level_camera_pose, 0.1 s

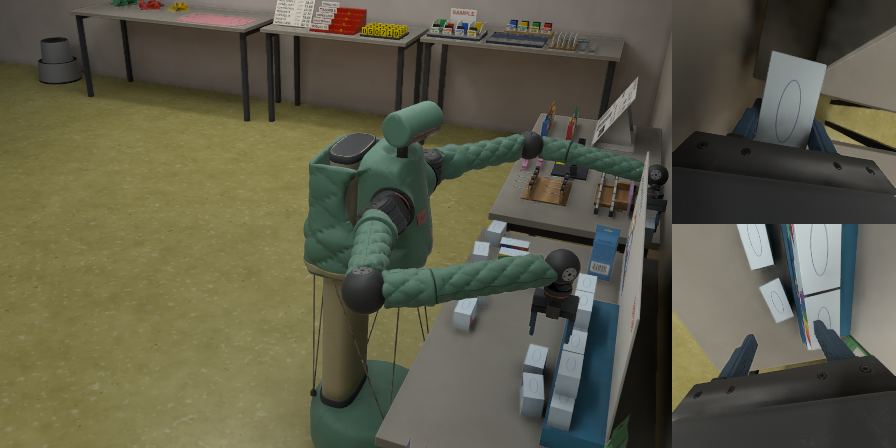R 577 1085 1495, 0 100 0, 92 0 -39, 80. L 1226 1232 2400, -15 91 -38, -92 0 38, 55. Base. Camera 1334, 0 46 89, 100 -1 0
R644771624500600500592500461080 L806808850485591462408500538055 B500500500

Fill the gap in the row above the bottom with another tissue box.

L799804858485591463408500538053
